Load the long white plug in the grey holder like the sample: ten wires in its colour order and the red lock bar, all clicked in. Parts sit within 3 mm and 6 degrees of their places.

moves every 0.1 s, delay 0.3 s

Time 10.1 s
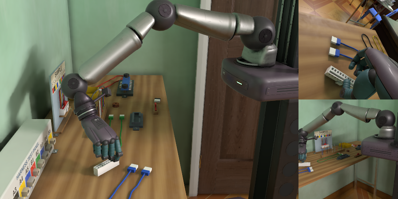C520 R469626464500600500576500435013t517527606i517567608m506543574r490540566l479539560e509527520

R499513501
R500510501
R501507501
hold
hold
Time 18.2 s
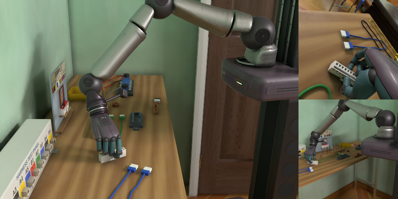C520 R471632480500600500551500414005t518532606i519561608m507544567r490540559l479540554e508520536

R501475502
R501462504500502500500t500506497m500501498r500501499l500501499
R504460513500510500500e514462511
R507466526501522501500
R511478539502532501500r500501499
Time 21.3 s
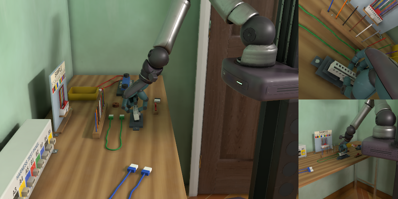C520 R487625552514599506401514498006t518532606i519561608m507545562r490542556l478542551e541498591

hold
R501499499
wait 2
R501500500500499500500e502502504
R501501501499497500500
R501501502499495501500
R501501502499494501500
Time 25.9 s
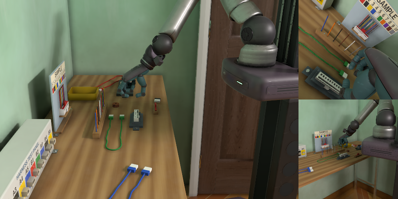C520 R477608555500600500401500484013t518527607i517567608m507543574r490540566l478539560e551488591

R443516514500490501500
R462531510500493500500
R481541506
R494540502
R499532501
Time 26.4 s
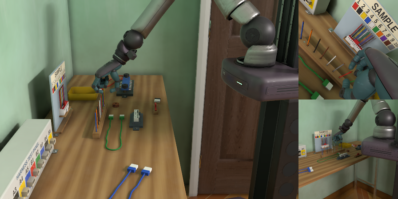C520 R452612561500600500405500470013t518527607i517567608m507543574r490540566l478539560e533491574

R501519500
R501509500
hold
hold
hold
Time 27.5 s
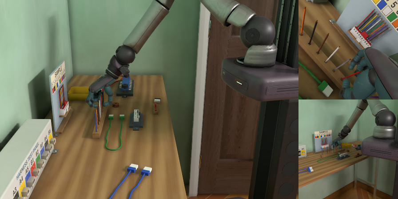C520 R450624562500600500405500469012t518528607i518566608m507543574r490540566l478539560e529502581

Rt500501500i500495500
Rt500501500i500495500
Rt500503500i501495500
Rt500504500i501495500
Rt500504500i501495500
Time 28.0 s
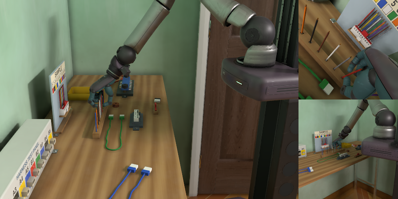C520 R451624563500600500405500469003t518533607i518558608m507543574r490540566l478539560e529502582

Rt500503500i500496500
Rt500503500
Rt500503497i500496497
R501500500t501513491i503486490m500500498r500501498l501501498
Rt503522483i505479481m500500497r500500497
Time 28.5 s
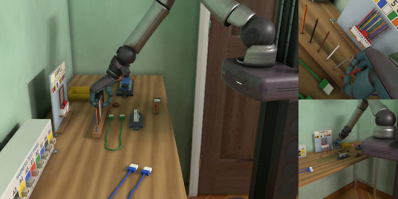C520 R451624563500600500405500469000t518537607i519552609m507543574r490540566l478539560e529502582

Rt504524482i506477480m500500497l501501497
Rt504525481i506476479m500500497r500500497l501500497
Rm500500497r500500497
R502498500i506476478m500500497r500500497l500500498
R501496500m500500497r500500497l500500498
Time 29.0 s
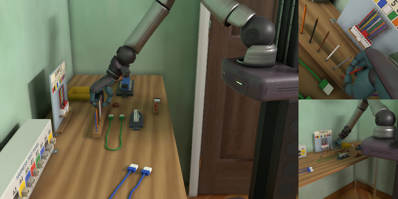C520 R451625563500600500405500469000t518538606i519551608m507544571r490540563l479540557e529503582

R501493500
R501489499m500500497r500501497l500501498
R501486499
R501484500m500500497r500501498l500501498
R502478500
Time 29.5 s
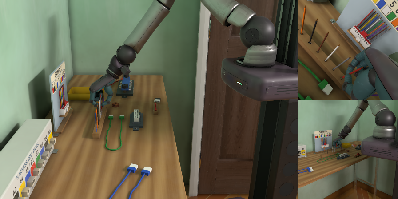C520 R451622563500600500405500469000t518539606i519551608m507544566r490540558l479540553e530501581

R502468499
R511463494m500501499r500501499l500501499
R526464486499500501500
R544474476497500502500
R557485470496499502500r499501499
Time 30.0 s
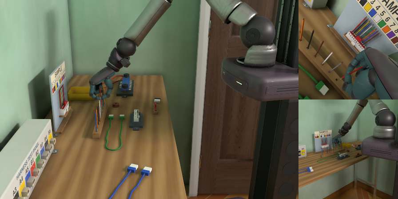C520 R452613562500600500405500469000t518539606i519551608m507544563r490541557l478541552e532493575

R564494466495499502500
R566497464495499502500
R560504467495499503500
R548513473
R532521481
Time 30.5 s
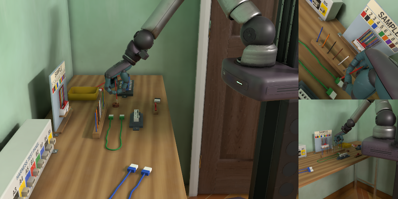C520 R473607551498600495405496468000t518539606i519551608m507545563r490542556l478542551e550490592

R517523489498500501500
R507520495
hold
hold
hold
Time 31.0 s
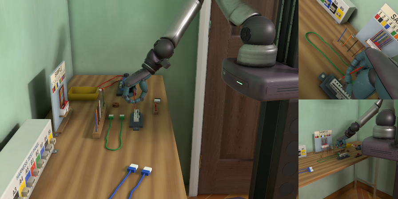C520 R486615543496599491405493468000t518539606i519551608m507545563r490542556l478542551e557507609

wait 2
R502500499501500501500
R502502499503500502500
R502503499503500503500e503515508
R502504500t504524481i506475476r500501500
R502505500
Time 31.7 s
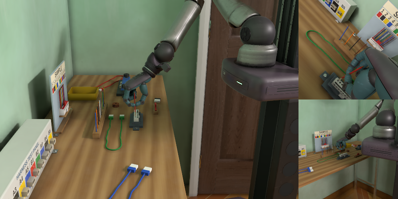C520 R486616543495600491405493468000t518539606i519551608m507545563r490542556l478542551e557510610

R501506500
R501506499
hold
hold
hold
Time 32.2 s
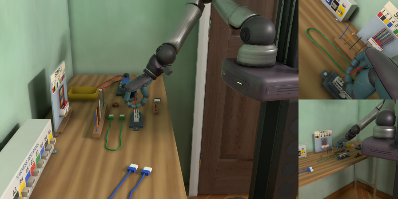C520 R486618543493600494406491468000t518539606i519551608m507545563r490543556l478542551e558515613

hold
R501503500
R501507500
R501509500
R501510500
R500509500
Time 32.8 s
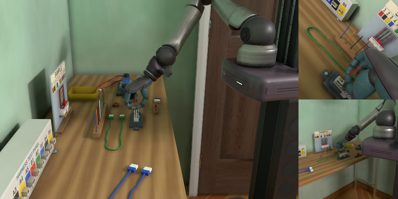C520 R486620543493600494406491468000t518539606i519551608m507545563r490543556l478542551e557516613

R500509500
R501508500
R501509500
hold
Rt504525481i506475479
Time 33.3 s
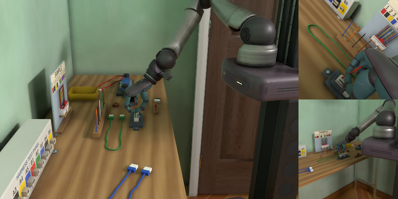C520 R486622543493600494406491468000t518539605i519552608m507545563r490543556l478542551e557520614

hold
hold
R501504500t502514492i503486491
R501502500t501500500i500499500
R501501500t500498500i500502500
R500500500t500499500i500501500
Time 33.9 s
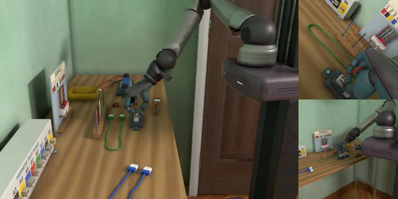C520 R486623543492600494406491468000t518538605i519552607m507545563r490543556l478542551e557520614

R499492503t500497500i500503500
R499483505t500495501i500504500e505481496
R499470505t499487501i498515500m500499505r500498503l501498502e508464490
R498460502501500500500t499491502i498513500m500498507r500497504l500499502e508450482
R487458496501500499500t500495500m499499509r500499505l501498506
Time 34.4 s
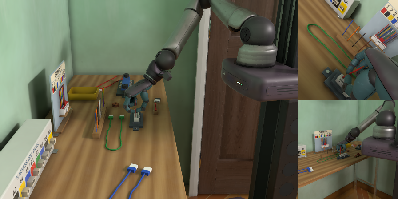C520 R485620544493600494406491468001t518534605i519556607m507545563r490543556l478542551e557517613

R472462489502500498500i499502500r500499503l500499503
R455475482502500497500m500501504r500500502
R444487478503501497500r500500502l501499503
R441496476503501497500m500500502r500500502e447475429
R443499477503500497500r500500502e450480422
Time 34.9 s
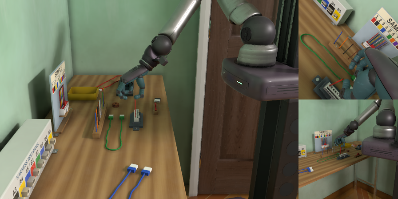C520 R478607543495600496405494468013t518527606i517567608m506543572r490540561l478539556e553496600

R448507479502500498500r500500502e453490425
R453517481502500499500r500500502l500500501e455504434
R465531485502500499500r500500502e462526473
R480540492e472546515
R492539498e483551537
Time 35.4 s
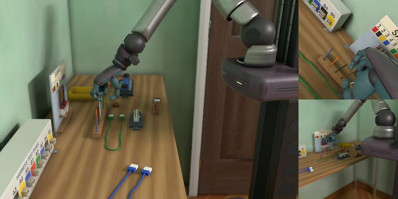C520 R456609534500600499405499468013t518527606i517567608m506543574r490541565l479539559e532489570

R498531501e491545538
R499520500e495531525
Re497517512
hold
hold
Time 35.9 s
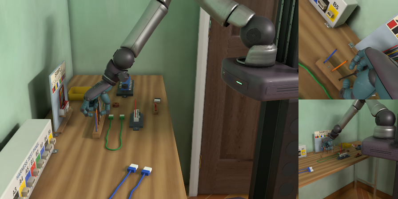C520 R451623532501600500405501468013t518527606i517567608m506543574r490540566l479539559e525505577

hold
hold
R503501502t500502500i500498500
R505502503t500504500i501495500
hold
Rt500504500i501495500
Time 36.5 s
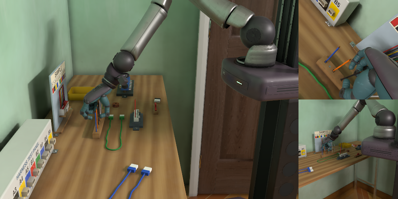C520 R451624532500600500405500468013t518527606i517567608m506543574r490540566l479539559e524507578

R502500500i500495500
Ri500495500
Rt499497500i500495500
Rt500496500i501495500
Ri501495500
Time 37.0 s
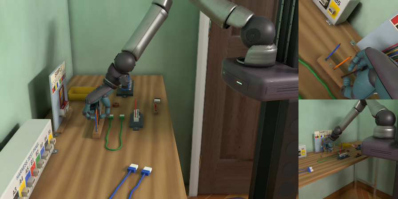C520 R452625533500600500405500468004t518532606i518559608m506543574r490540566l479539559e525508580

Ri501495500
Rt500502500i500498499
Rt501512496i502491494m500500498r500500498l500501499
Rt500504501i500498500m500501500r500500501l500501500
Rt500504501r500500501
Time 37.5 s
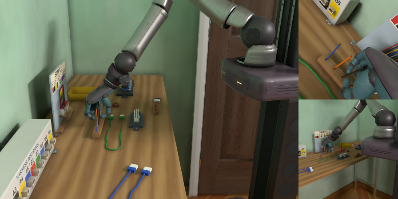C520 R452625533500600500405500468004t518529606i519553608m506543574r490540566l479539559e525508580

Rt500504498i500496498m500501500r500500501
Rt502516491i503486489m500500497r500500497l501500498
R501498500t503524483i505479480
R501496500i505478480m500500497r500500497l501500497
R501492500t504525483i506476478m500500497r500500497l501500498
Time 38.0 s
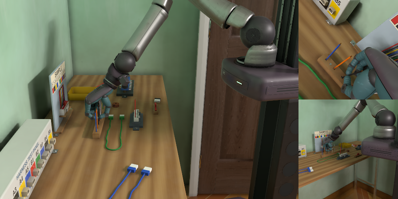C520 R452625533500600500405500468000t518536606i520550607m506544574r490540566l478539559e525508580

R501490500m500500497l500500498
R501487500t504525482i506476477m500500497r500500497l500500498
R502485500m500500497r500500497l500500498
R502479500
R503473500i507475475m500500497r500501497l500501498
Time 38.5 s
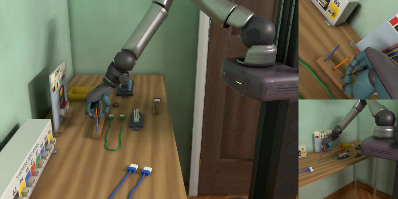C520 R452623533500600500405500468000t518537606i519550608m506544569r490540561l479540555e525505578

R504467501e509455448
R515468506498500501500m500500497l500501498e519463479
R527470512497501501500e530476517
R543478520496501501500t504524482m500501498r500501499l500501499e542492557
R554486525495500501500e550506576
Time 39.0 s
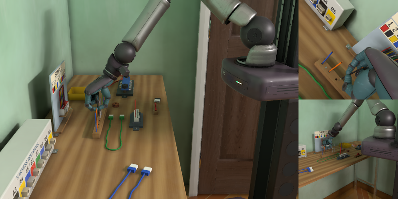C520 R453613533500600500405500468000t517538606i519551608m506544565r490541558l479540553e529491566

R561492528494499502500e559515582
R565495529493499503500r499501499e567520577
R560503526494499503500e563527567
R546517518495500502500e546541557
R529528508497500501500
